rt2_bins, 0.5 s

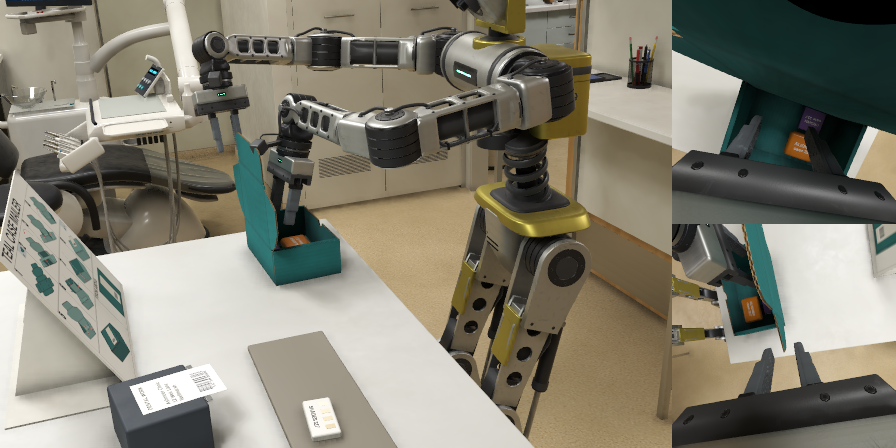R 578 -165 1070, -7 31 -95, 99 14 -3, 29. L 501 10 966, 25 8 -96, 25 -97 -1, 60. Base. Camera 700 1446 1502, -19 -91 -36, -97 23 -5

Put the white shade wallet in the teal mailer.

0 128 128 128 128 128 128 188 96 221 127 133 121 174 106 128 128 128
